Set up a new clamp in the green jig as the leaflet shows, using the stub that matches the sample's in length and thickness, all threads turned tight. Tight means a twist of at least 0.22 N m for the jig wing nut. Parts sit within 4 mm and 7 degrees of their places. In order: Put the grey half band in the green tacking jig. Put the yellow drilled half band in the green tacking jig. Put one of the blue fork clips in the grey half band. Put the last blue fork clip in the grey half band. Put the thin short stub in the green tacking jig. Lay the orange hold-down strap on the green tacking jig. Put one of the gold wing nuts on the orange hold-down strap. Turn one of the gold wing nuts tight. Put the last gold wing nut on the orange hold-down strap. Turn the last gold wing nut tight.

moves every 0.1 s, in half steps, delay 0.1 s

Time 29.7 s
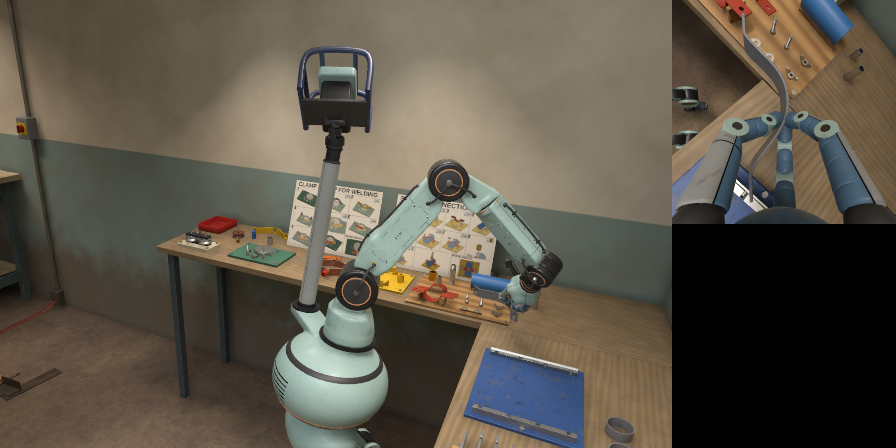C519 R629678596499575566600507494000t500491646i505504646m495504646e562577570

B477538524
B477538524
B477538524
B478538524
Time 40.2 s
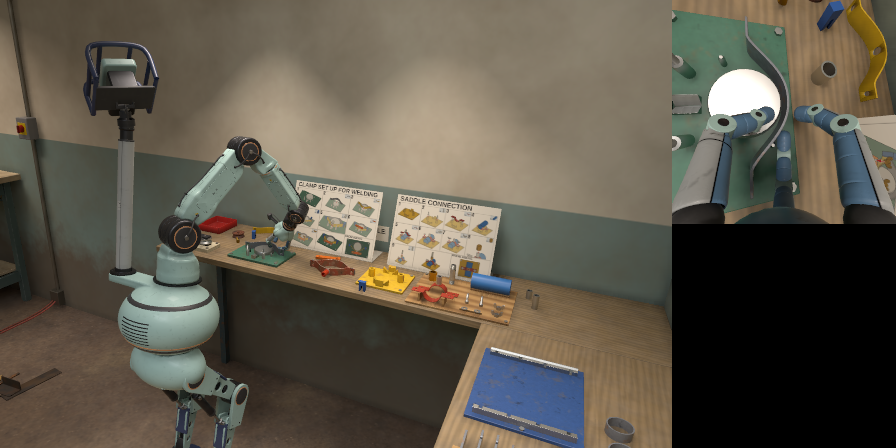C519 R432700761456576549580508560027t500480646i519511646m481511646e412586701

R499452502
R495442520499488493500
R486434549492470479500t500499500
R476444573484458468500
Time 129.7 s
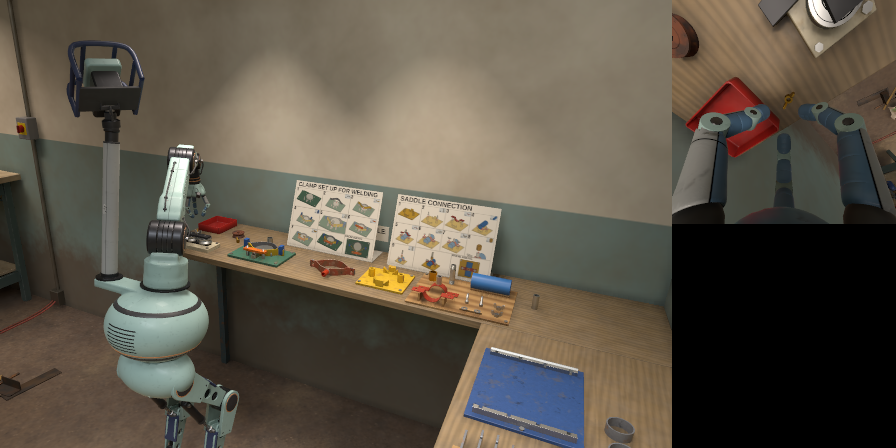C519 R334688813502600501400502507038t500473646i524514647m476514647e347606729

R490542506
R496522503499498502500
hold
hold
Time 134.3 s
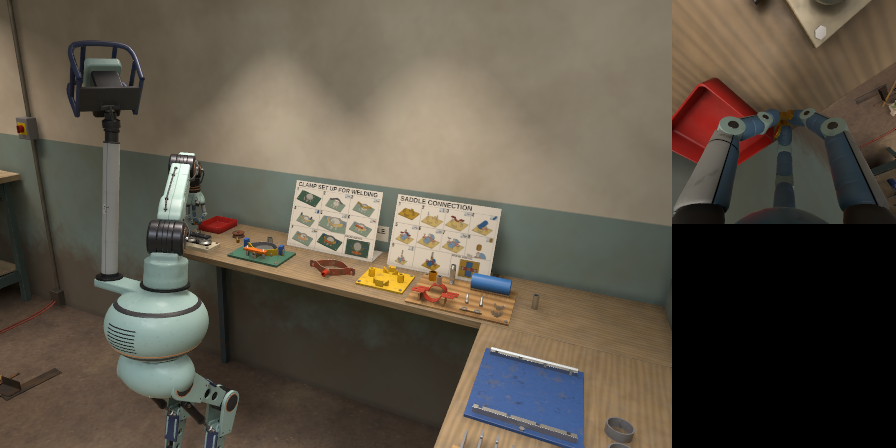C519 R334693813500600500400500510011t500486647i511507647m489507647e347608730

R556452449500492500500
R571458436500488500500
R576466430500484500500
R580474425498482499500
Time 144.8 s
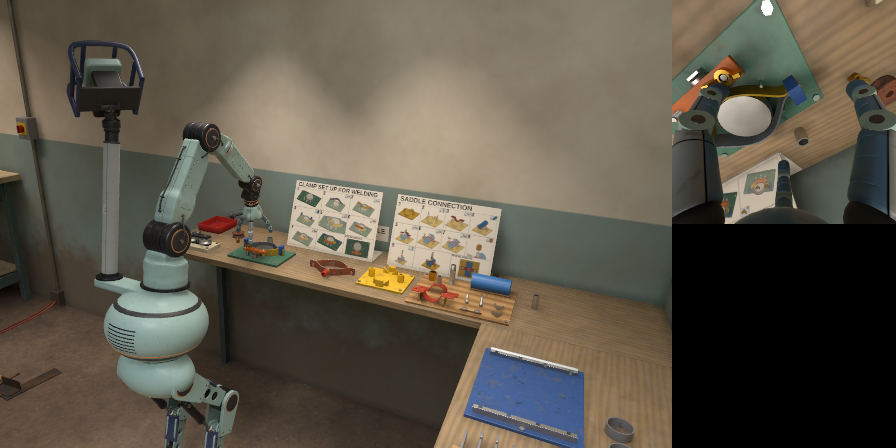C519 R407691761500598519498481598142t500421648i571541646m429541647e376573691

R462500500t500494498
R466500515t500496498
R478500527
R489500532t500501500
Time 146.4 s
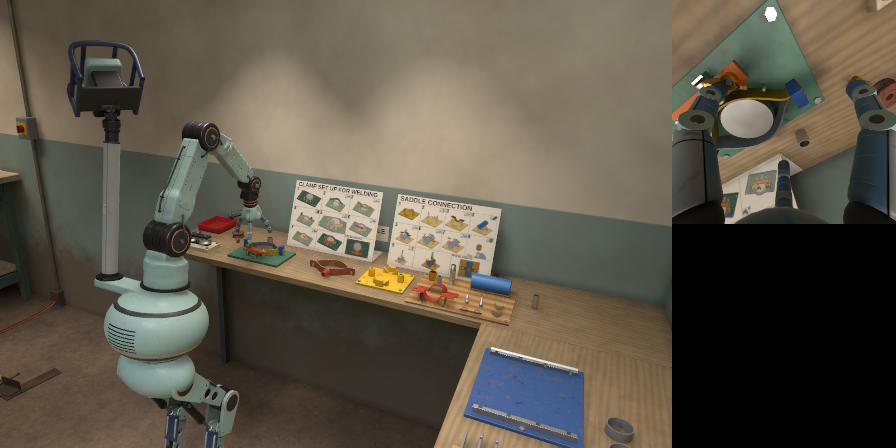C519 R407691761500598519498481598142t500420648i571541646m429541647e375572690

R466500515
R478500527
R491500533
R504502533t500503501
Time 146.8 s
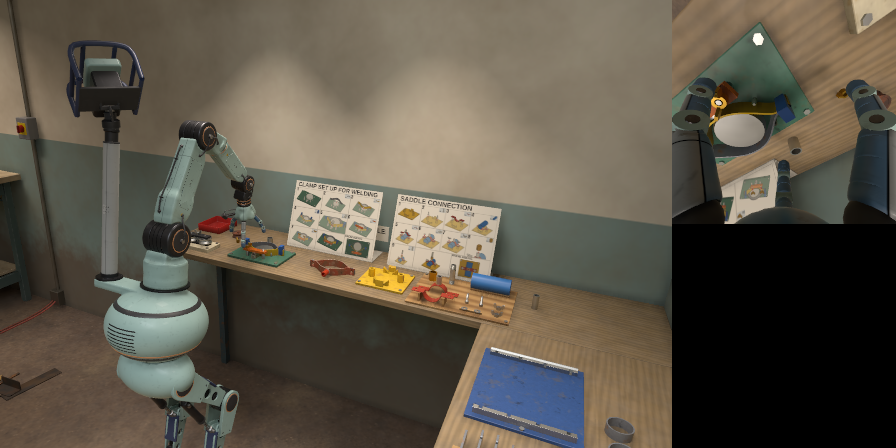C519 R401691764500598518498482598142t500413645i571541646m429541647e374573693

R517500528t500505502
R528500520t500507502
R535500506t500507503
R539502492t500506502
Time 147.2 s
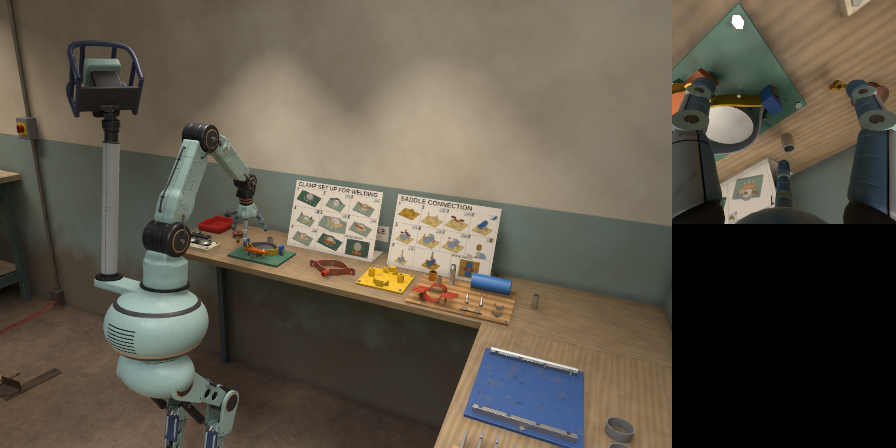C519 R404691769500598518500482598142t500417646i571541646m429541647e377576696

R530500479
R517500470
R501500465t500497499
R487500467t500495499
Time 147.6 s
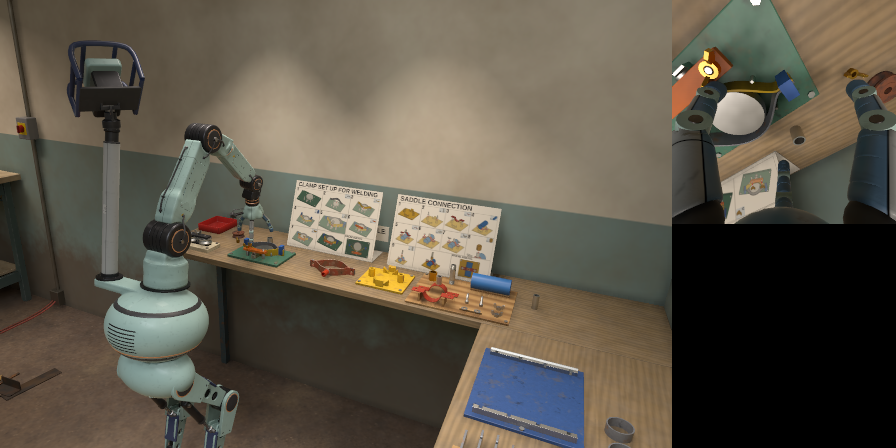C519 R409691764500598519499481598142t500423648i571541646m429541647e377574693

R476500475t500493498
R467500486t500492497
R467500500
R471500510t500496498
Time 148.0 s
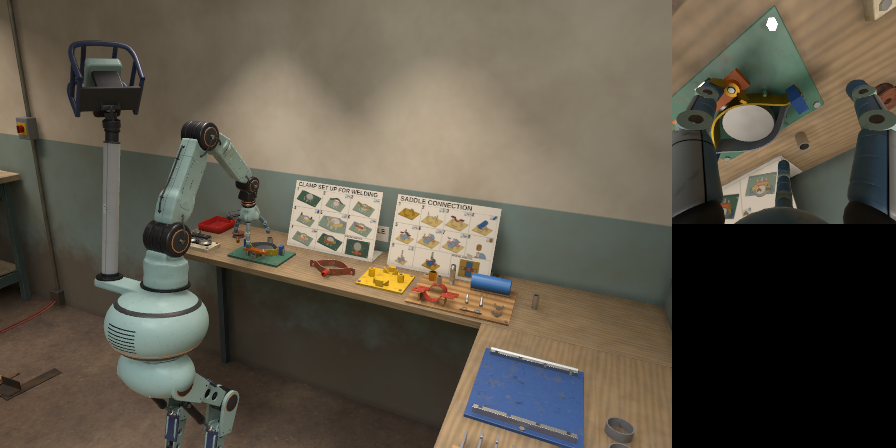C519 R404691760500598519498481598142t500417646i571541646m429541647e375572690

R480500515
R485500517t500502501
R490500517t500505502
R494500517t500509504
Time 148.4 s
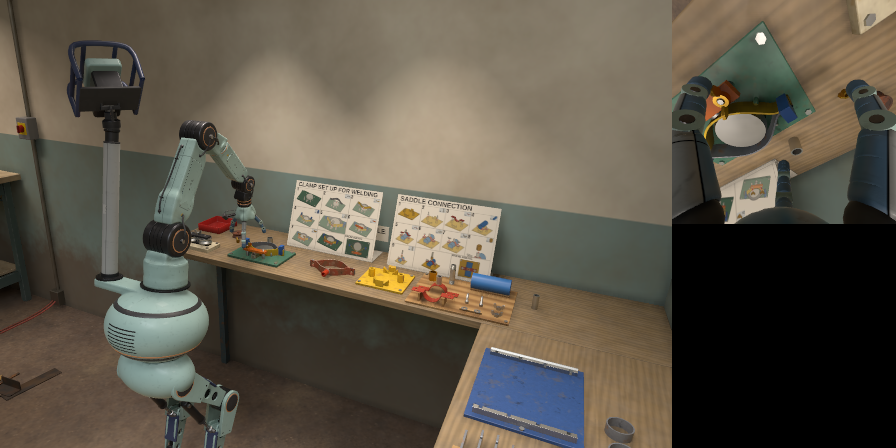C519 R401691763500598518497482598142t500409642i571541646m429541647e374573692

Rt500512505
Rt500515507
Rt500517507
Rt500519508
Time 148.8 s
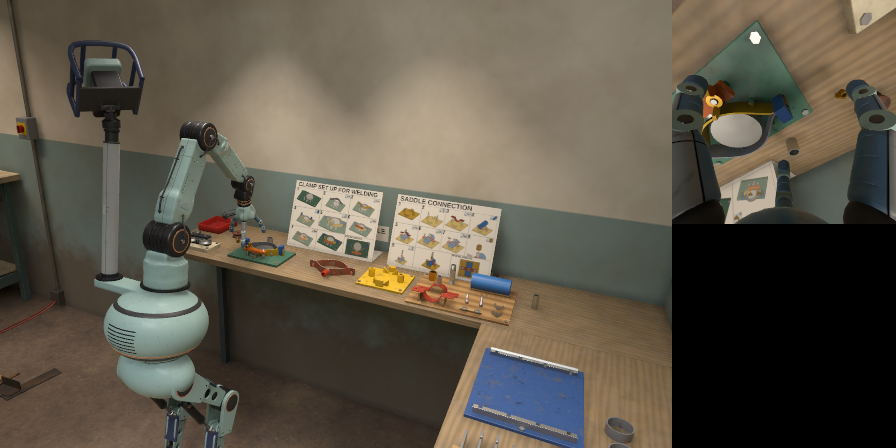C519 R401691763500598518497482598142t500408642i571541646m429541647e374573692

Rt500520508
Rt500522508
Rt500523508
Rt500523508
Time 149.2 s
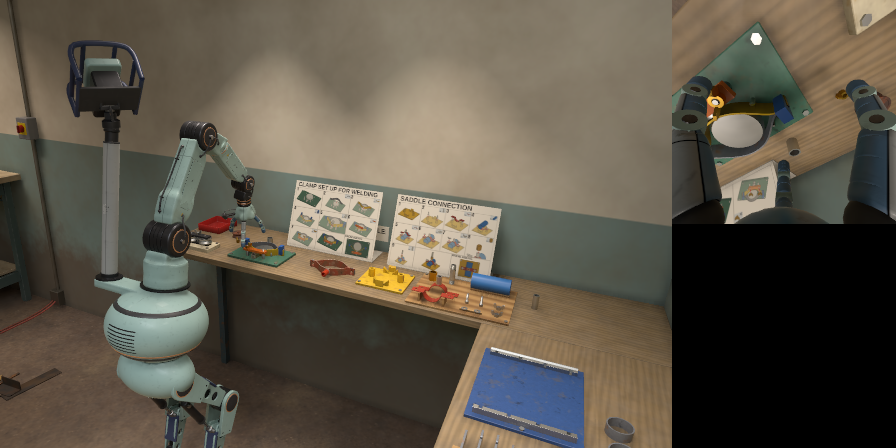C519 R401691763500598518497482598142t500411644i571541646m429541647e374573692

Rt500524508
Rt500525508
R495500515t500525507
R490500520t500526507
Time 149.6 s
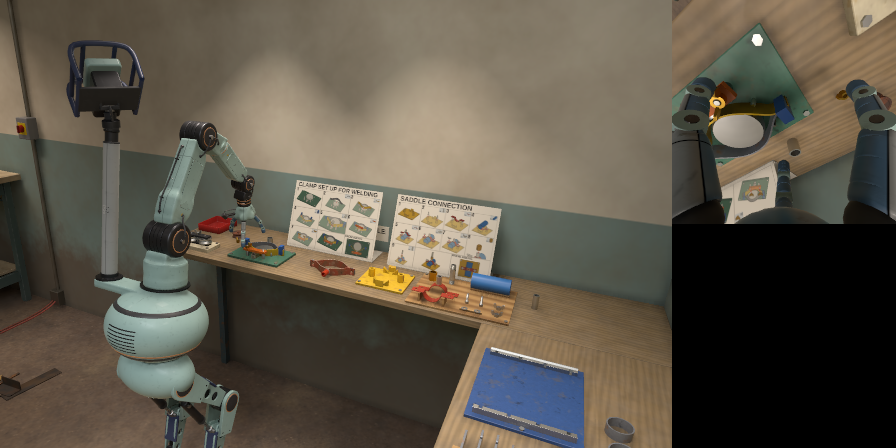C519 R401691763499599517498483598142t500414645i571541646m429541647e374573692

R490500522t500526507
R489500523t500526507
R486500524t500528507
R485500526
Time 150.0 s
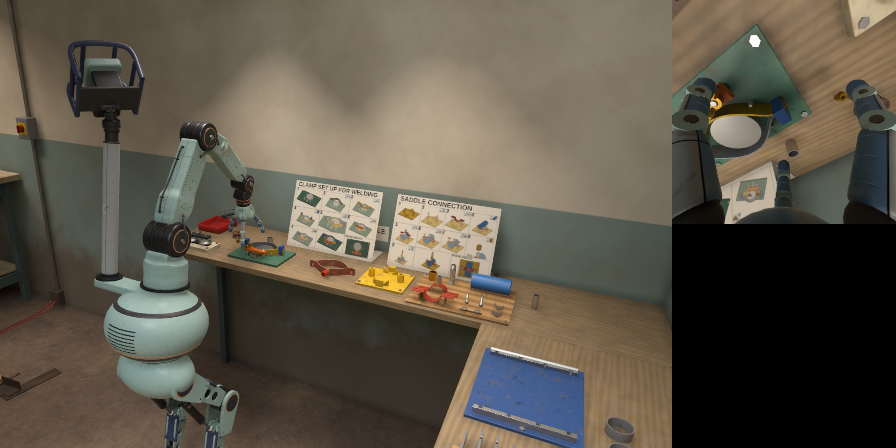C519 R400691764499599517497483599142t500413645i571541646m429541647e374574693

Rt500530508
R499502506t500494499
Rt500481496
Rt500480495
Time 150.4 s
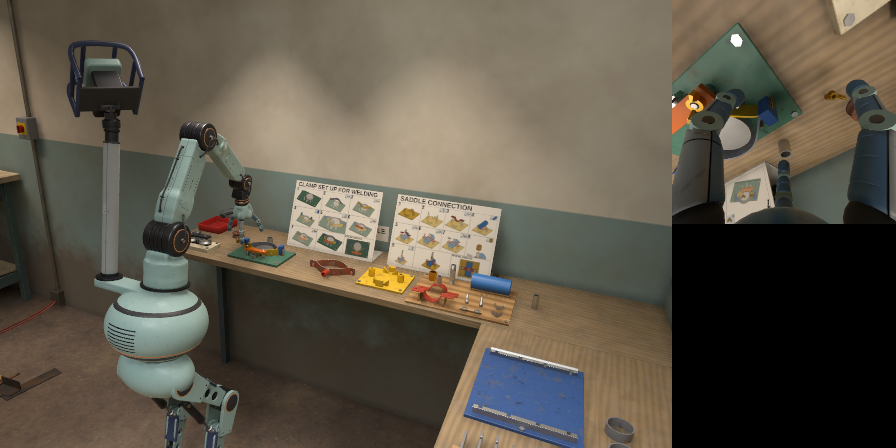C519 R398691767500598518498482598136t500435651i571541646m429541647e374574694

Rt500488496
R512500503
R527500509
R533500509
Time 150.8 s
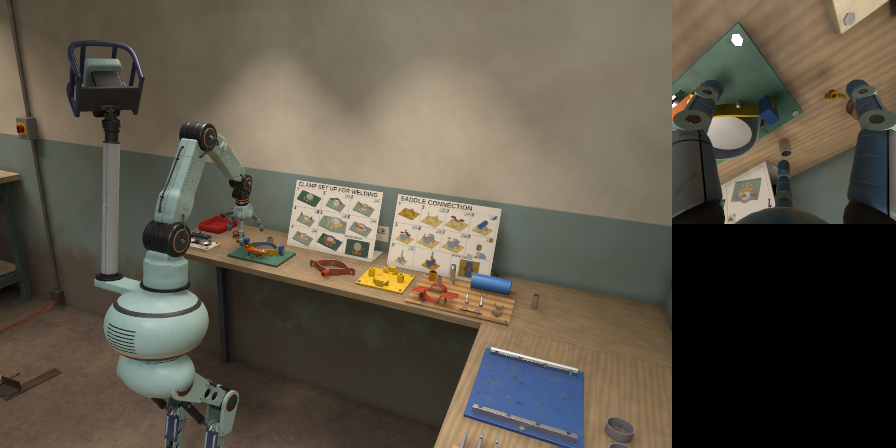C519 R400691768500598519499481598142t500419647i571541646m429541647e375575695

R529500509
R522500504
R519502498
R512500497
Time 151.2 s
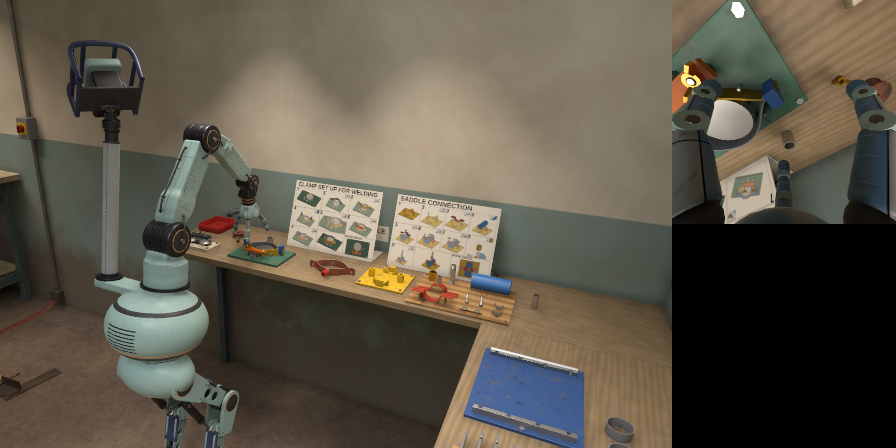C519 R406691769500598519499481598142t500418647i571541646m429541647e377576696

hold
hold
R507500495
R515500487
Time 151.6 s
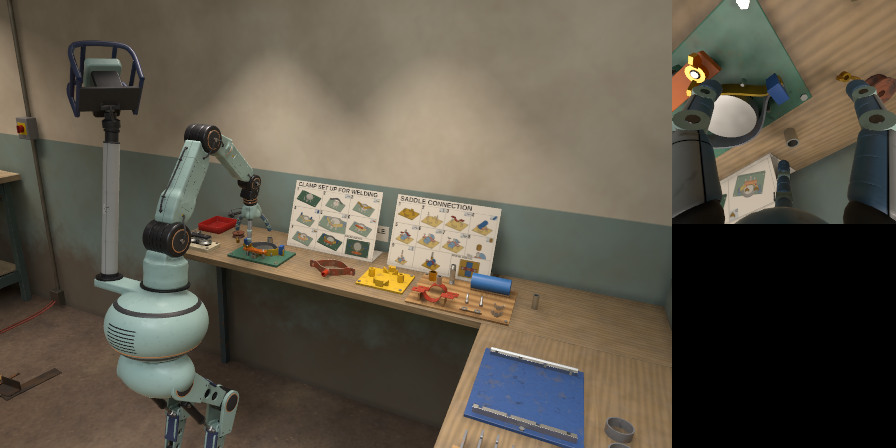C519 R407691769500598519499481598142t500418647i571541646m429541647e377576696

R514500480
R507500477
R500502478t500496499
R497502479t500492497
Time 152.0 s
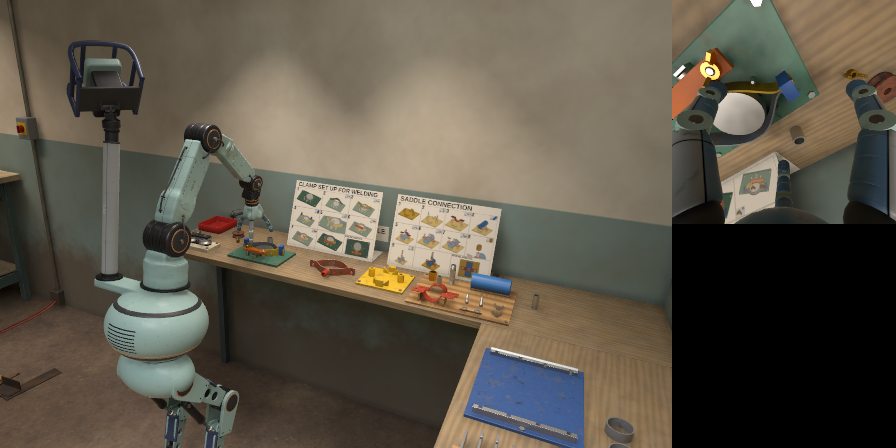C519 R409691765500598519499481598142t500427649i571541646m429541647e377575693

R497504483t500487496
Rt500483494
Rt500479493
Rt500477491
Rt500475490
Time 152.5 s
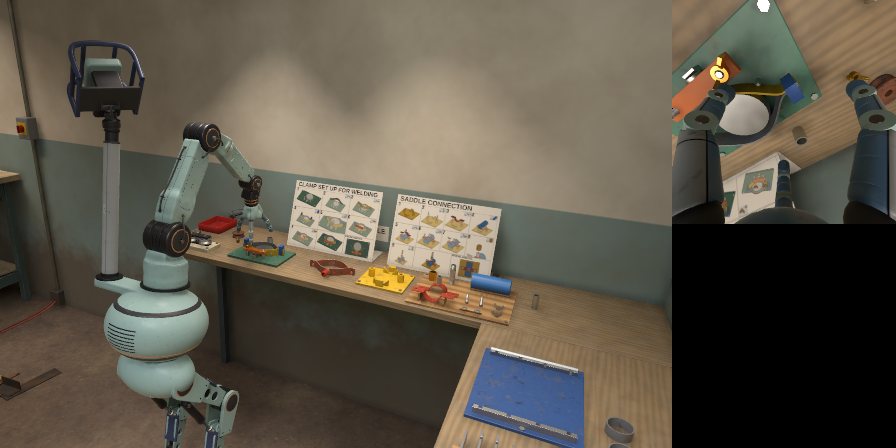C519 R409690764500598519499481598139t500430651i571541646m429541647e377574693

R502504483t500474489
R505504476t500472487
R507504472t500470486
R509506471t500466485
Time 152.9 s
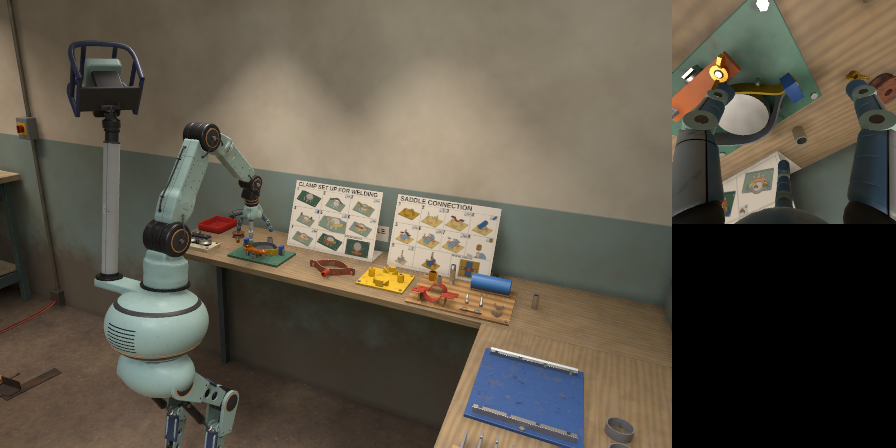C519 R409690764500598519499481598138t500432651i571541646m429541647e377574692

Rt500464484
R507506477t500462483
Rt500460481
Rt500459480
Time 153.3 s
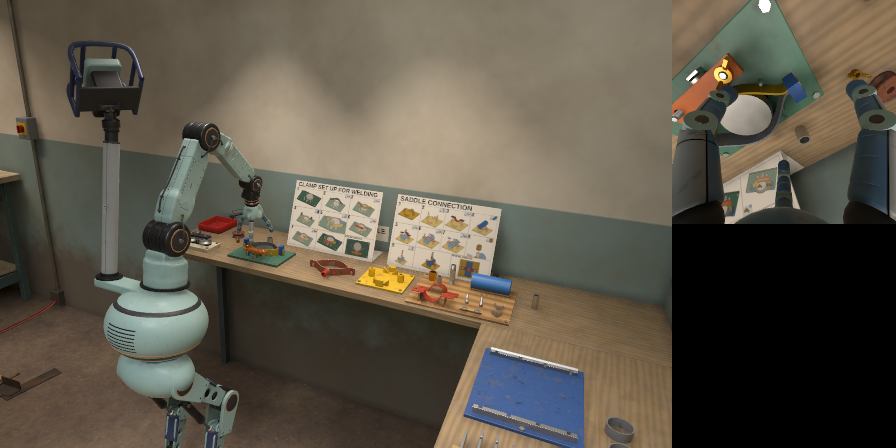C519 R409690763500598520501480598137t500434651i571541646m429541647e377574692

R506506478t500475490i494497500m505497500
R503506488t500496495i489494500m510494500
R500504500t500499497i490494500m510495500
R494494522t500500498i490494500m509495500
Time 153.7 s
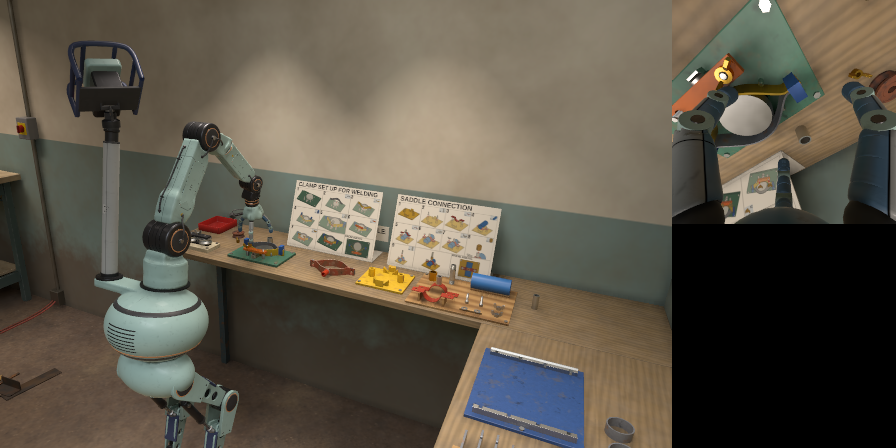C519 R409691763500598519501481598123t500436648i562536647m437536647e378574693

R488478539501492498500t500502499i490494500m509495499
R483452541500476496500t500505500i490494500m509495500
R479434534500456491500t500506500i490494500m509495500
R472450531499430488500t500507500i490494500m510494500
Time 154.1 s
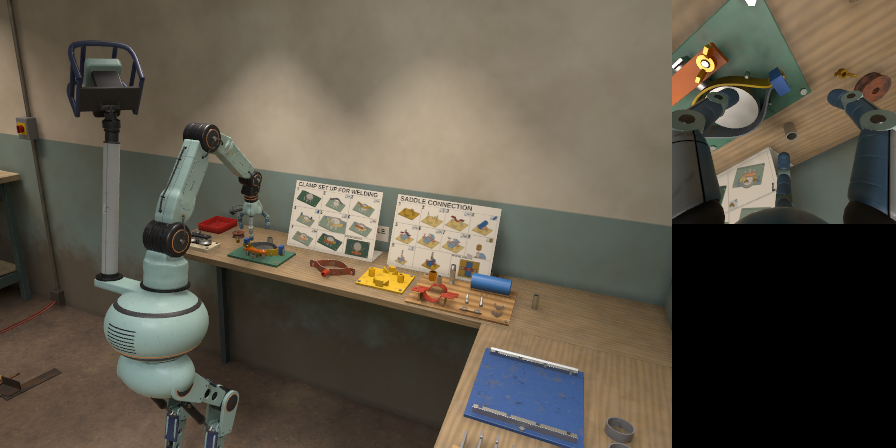C519 R407683770500598519487482597105t500438647i551529647m447530647e375574693

R466480535496410485500t500507500i490494500m510494500
R466496539496402485500t500507500i490494500m510494500
R464500538496400485500t500507500i490494500m510494500
R464502534494400484500t500508500i489494500m510494500
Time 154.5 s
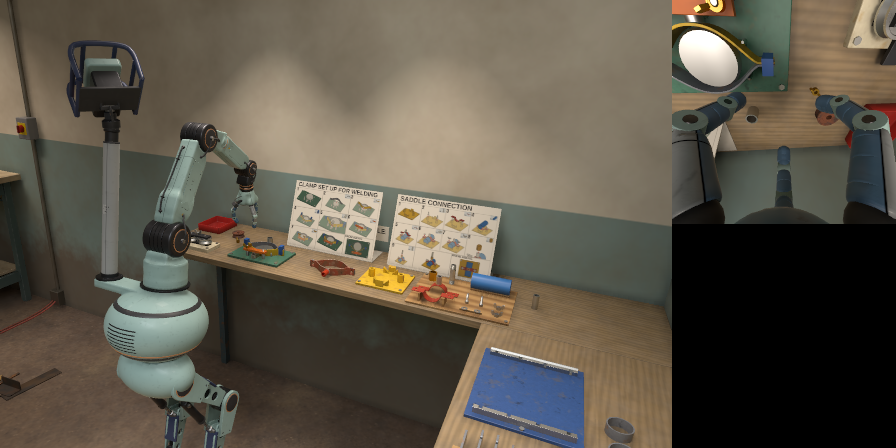C519 R400678778499599515427489568081t500447647i539522647m459524647e374576697

R464506534494400486500t500508500i489494500m511494500
R465516536493400488500t500511500i489494500m511494500
R466528535492404489500t500512500i495497500m510495500
R467546531490412493500t500513500i496498500m505497500
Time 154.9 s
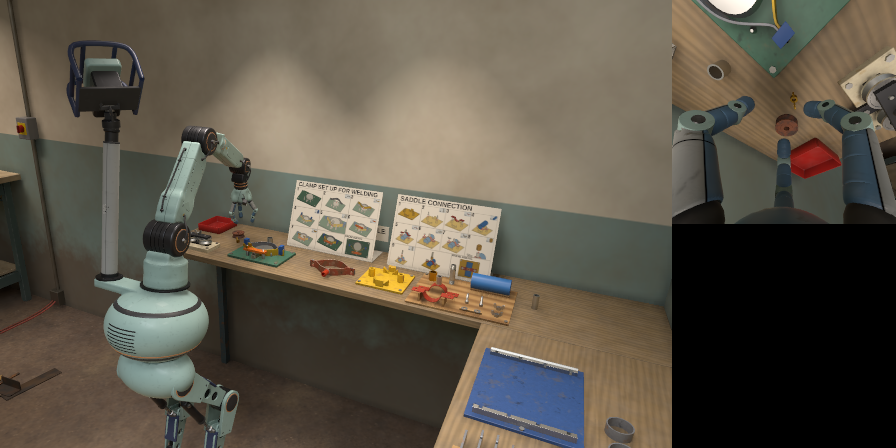C519 R392681786500600509400500498054t500458647i527515647m471516647e372582706

R474558525488430497500t500513500i498499500m504498500
R485554517490454497500t500506498i490495497m509495497
R491542509494476499500t500504500i499499500m501499500
R496522503497492501500
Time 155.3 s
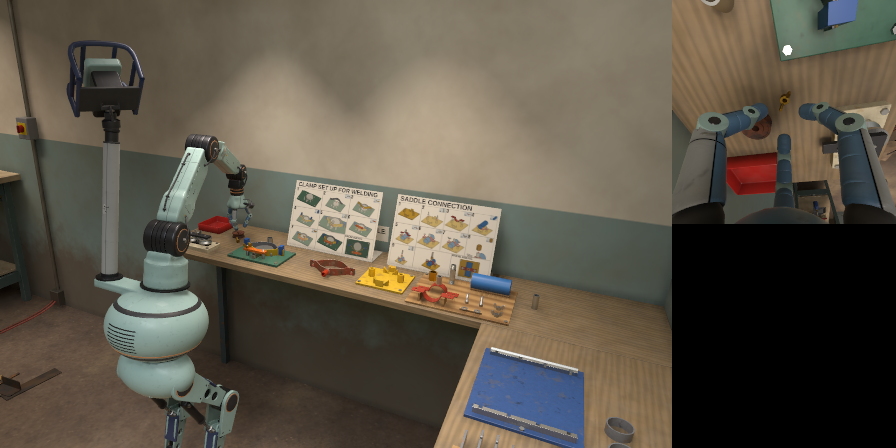C519 R387692790500600500411500454035t500471646i521512646m479512646e372590715

R499506502
Rt500501500
hold
R500504500
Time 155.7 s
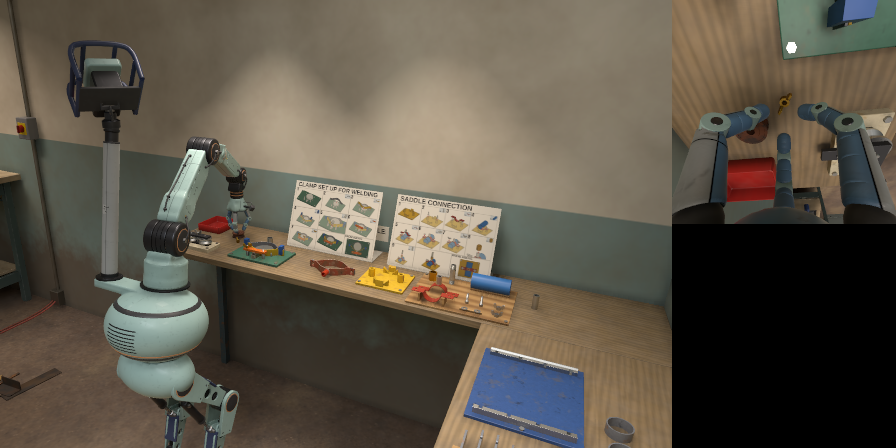C519 R387694791500600500412500453038t500473647i523513647m477513647e372591716

R498526499
R496548498
R498550499501500498500
R498540499
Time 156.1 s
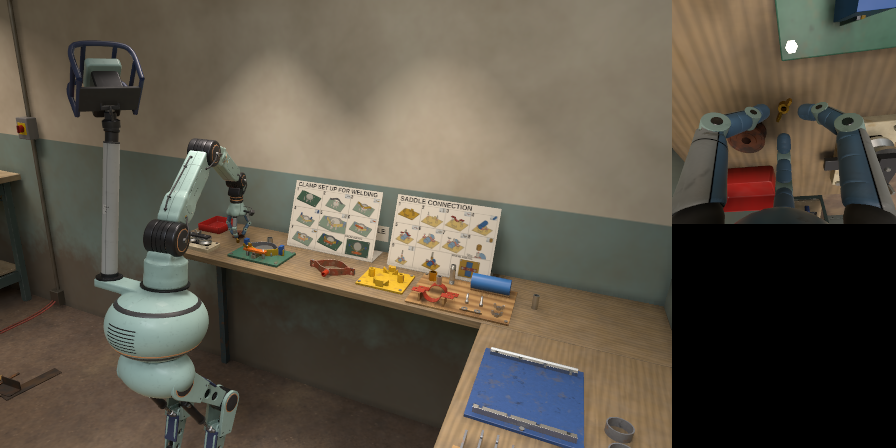C519 R386702791500600500412500453038t500473647i523513647m477513647e372594718

R498528499
R500520500
hold
R502504501
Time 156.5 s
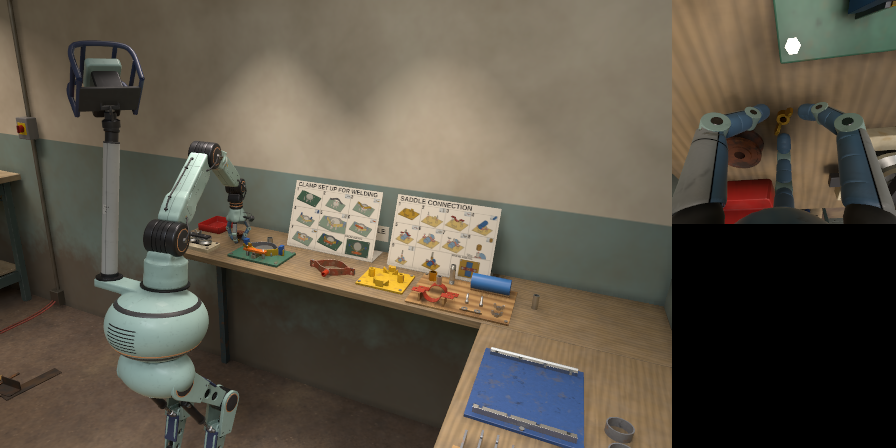C519 R386707790500600500412500453038t500473647i523513647m477513647e372596720

hold
R500500500
Rt500505500i495498500m505497500
R500504500
R501506498t500501500i499499500m502499500
